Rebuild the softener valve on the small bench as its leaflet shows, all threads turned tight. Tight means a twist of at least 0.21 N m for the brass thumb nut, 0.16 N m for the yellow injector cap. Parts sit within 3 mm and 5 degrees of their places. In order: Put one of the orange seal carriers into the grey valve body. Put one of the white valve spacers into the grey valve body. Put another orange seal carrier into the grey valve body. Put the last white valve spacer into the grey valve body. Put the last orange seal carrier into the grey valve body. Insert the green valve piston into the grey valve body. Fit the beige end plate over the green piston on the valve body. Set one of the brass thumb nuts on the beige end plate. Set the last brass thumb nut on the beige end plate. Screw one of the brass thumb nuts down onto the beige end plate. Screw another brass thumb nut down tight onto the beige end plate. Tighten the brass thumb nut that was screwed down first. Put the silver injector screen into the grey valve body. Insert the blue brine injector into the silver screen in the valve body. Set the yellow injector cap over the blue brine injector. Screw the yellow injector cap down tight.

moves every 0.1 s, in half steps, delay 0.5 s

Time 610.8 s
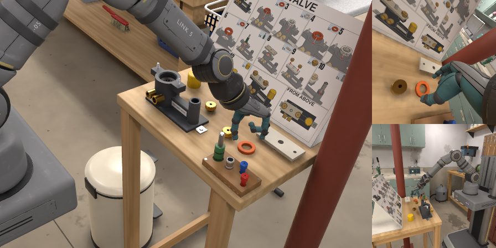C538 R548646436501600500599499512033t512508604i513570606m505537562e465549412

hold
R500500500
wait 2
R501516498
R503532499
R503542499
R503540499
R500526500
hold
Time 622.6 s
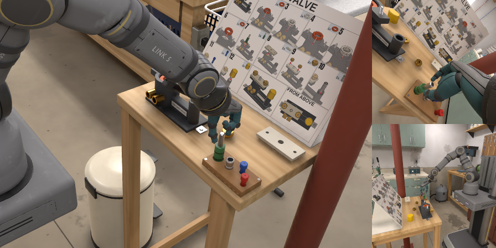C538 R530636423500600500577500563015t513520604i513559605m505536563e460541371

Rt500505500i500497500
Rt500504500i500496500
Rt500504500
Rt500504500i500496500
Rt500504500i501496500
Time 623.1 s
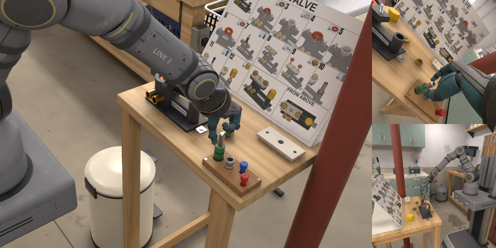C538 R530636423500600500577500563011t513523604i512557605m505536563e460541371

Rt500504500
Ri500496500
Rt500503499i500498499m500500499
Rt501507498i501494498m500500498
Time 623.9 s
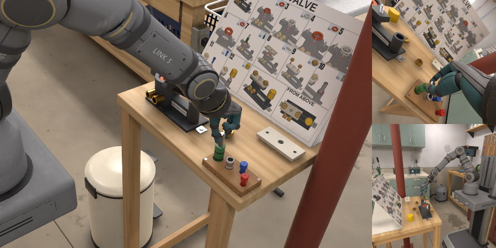C538 R530636423500600500577500563002t513530605i513551605m505536562e460541371

R486442529m500500497
R471432555
R455430581e452466543
R445432601m500500497
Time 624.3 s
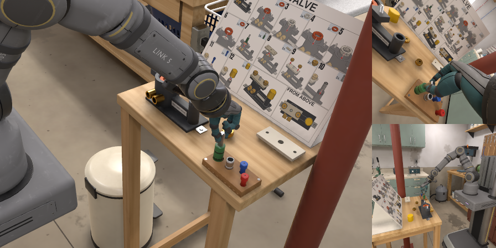C538 R530635423500600500577500563000t513531604i513551605m505536559e460541371

R441438610
R437446615
R436452617
R436458618m500501499
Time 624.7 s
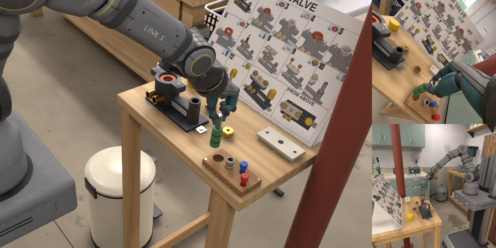C538 R526625430500600500577500563000t513530604i513551605m505537557e453536375

R436464618
R439476615
R442490608
R452506588
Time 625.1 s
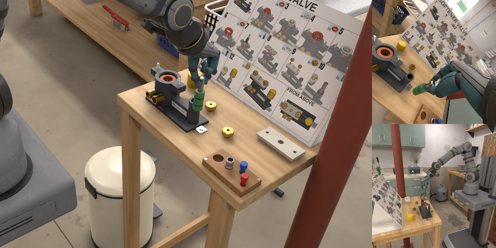C538 R517616447500600500578501563000t513531604i513551605m506537554e447532383

R468520560
R482522532
hold
R498506504
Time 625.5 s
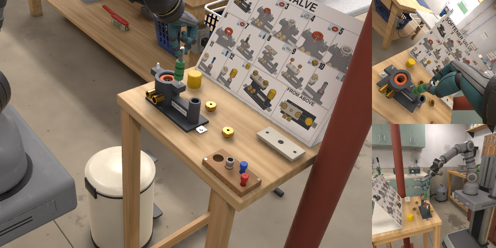C538 R505611469500600499577501563001t513531604i513551605m506538553e444532393

hold
hold
hold
hold
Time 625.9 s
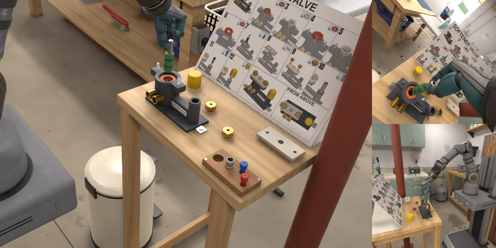C538 R501614477500600500578501563001t513531604i513551605m506538553e447533397

hold
R502500496
hold
hold
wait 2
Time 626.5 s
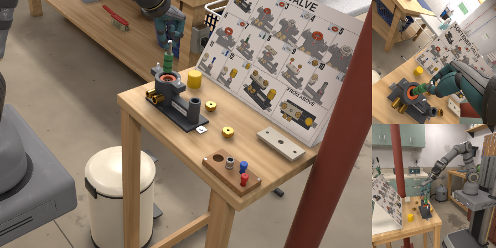C538 R501614477500600500577500563001t513531604i513551605m506538553e447533397

hold
hold
R503510499502500494500
R501522498505500493500
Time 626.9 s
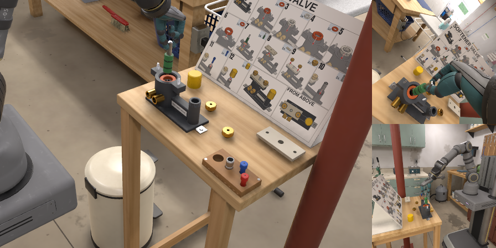C538 R501614477500600500577500563001t513531604i513551605m506538553e447533397

R500536500505500493500
R498542499
R500548500503500499500
R500548500
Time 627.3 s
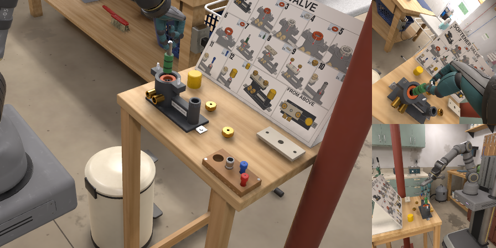C538 R501614477500600500577500563001t513531604i513551605m506538553e447533397

R500548500
R501546498e516512518
R501540498e515512515
R501530498
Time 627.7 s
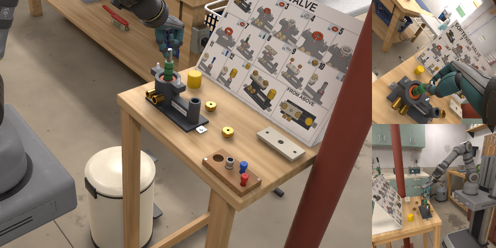C538 R501621477503600502577496563001t513531604i513551605m506538553e447534399

R502516501
hold
Rt500507498m500500499
R500500500
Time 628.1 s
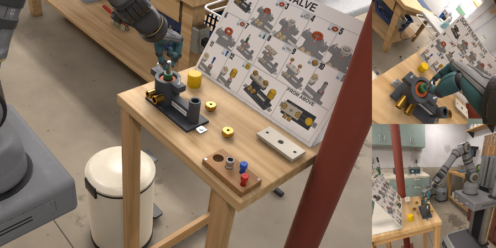C538 R501628477503600503577496563001t513531604i513551605m506538553e449535402

hold
hold
hold
hold
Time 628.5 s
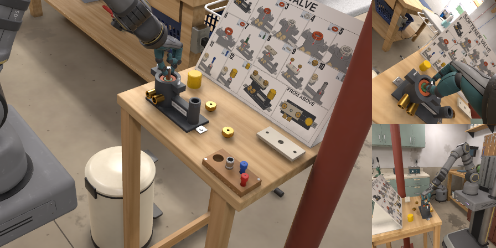C538 R501631477503600503577496563001t513531604i513551605m506538553e451537403

Rt500502500i501499500m500499503
Rt500489502i500512502m499498519
Rt499473502i502525502m498518545
Rt500465499i505532499m497545547
Rt501472498i506525498m500549532
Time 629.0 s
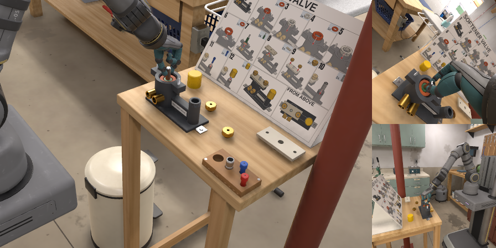C538 R501632477503600503577496563002t513530604i513550605m506538552e451537404

Rt501482497i505515497m502537509
Rm502518500
Ri501503499
hold
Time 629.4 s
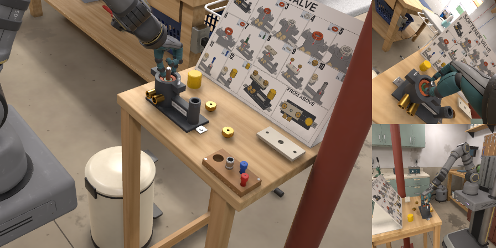C538 R501631477503600503577496563029t512513607i514568608m504541587e451537404

hold
hold
hold
hold
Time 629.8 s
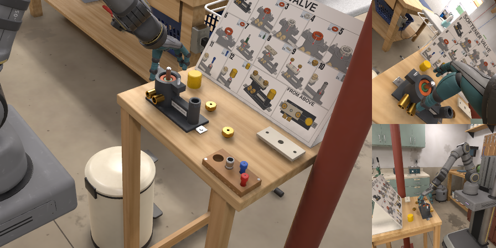C538 R501631477503600503577496563081t513491604i520588605m505587606e451537404

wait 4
R511494494t500508501i500493501m500497500
R522488488t500513501i500488501m500491500
R548488474t500510501i500487501m500488500
R570492462t500505500i500495500m500488500
R592500450t500504500i500496500m500495500
R606506442497500501500t500502500i500499500m501500500
R613512437t500509500i500495500m500497500
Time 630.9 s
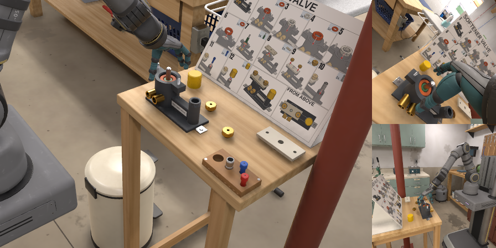C538 R501631477503600503577496563080t513494604i520585605m505588605e451537403

R616516435t500501500i500499500m500498500
R618518434t500507500i500497500m500496500
R617520436499500502500t500497500i500501500m500499500
R616522435e575572438
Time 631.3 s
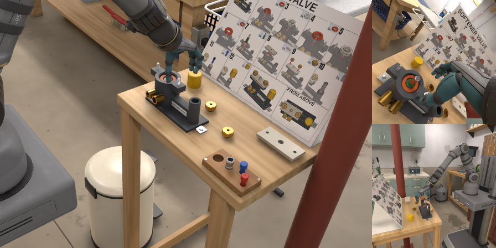C538 R513630470503600503577496563060t513503605i520575605m505576605e457539398

R615524437m500501500
R615528437500500500500i500501500
R612530438
R602534443499500502500
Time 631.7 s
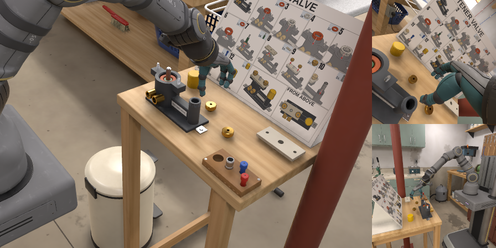C538 R533633460502600501577497563053t513508605i520572605m505573605e470547390

R588534450
R566532462
R542528476498500499500
R522518490
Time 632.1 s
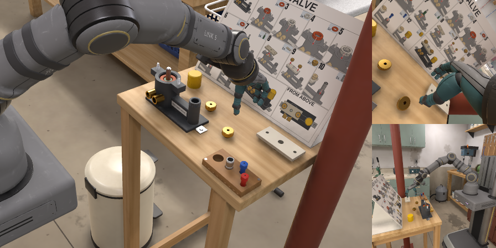C538 R550636450501600501577498563057t513505605i520574605m505574605e479557382

R509508495
hold
R500500500
hold
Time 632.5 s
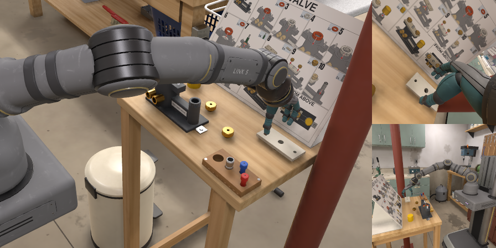C538 R567643441500600501577500563057t513504605i520574605m505574605e487573380

hold
hold
hold
hold
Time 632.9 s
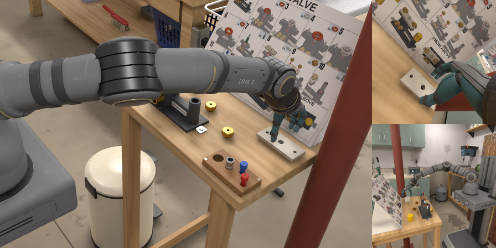C538 R569644440500600500577500563057t513504605i520574605m505574605e487574380

hold
hold
R497498501
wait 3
R501516503
R500532504
R500542504
R500540504
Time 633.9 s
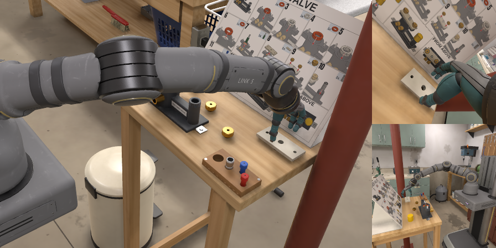C538 R568644440500600500577500563057t513504605i520574605m505574605e487574380

R500526500
R500514500
hold
hold
hold
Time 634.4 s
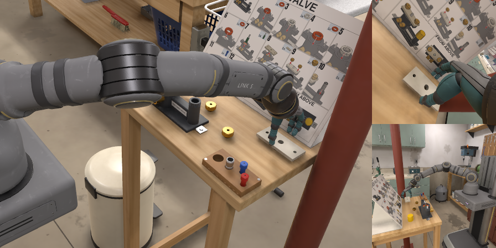C538 R568649441500600500577500563057t513504605i520574605m505574605e488577381

Rt500505500i500495500m500494500
Rt500511500i500489500m500489500
Rt500503500i500499500m500499500
Rt500507499i500497499m500497499
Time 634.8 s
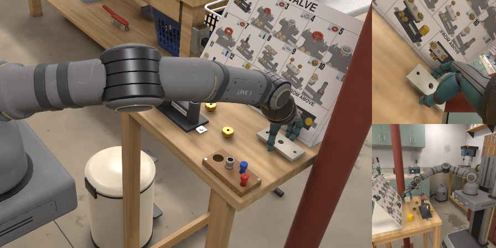C538 R568652441500600500577500563057t513504605i520574605m505574605e488578381

Rt500511499i500496500m500496499
Rt500512499i500494500m500494499
R497494503t501512499i499493500m500493499
R489484506t501512498i499493499m500493499
R472470516
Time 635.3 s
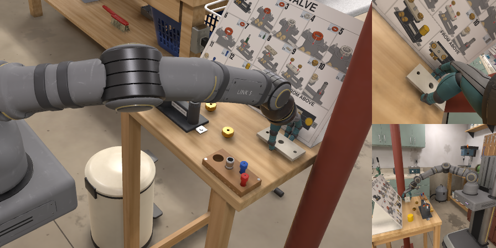C538 R568652441500600500577500563047t513509605i520569606m505569605e488578381

R449458529t501513498e480444496
R427448541e471424503
R408444550
R395442556
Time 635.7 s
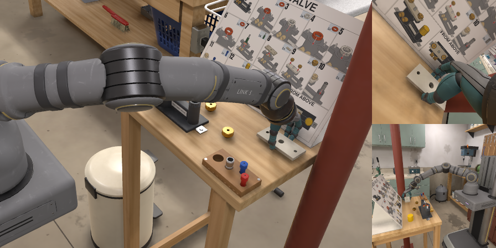C538 R568652441500600500577500563044t513512605i520568606m506568605e488578381

R389444560
R389444560
R389446560
R388448562
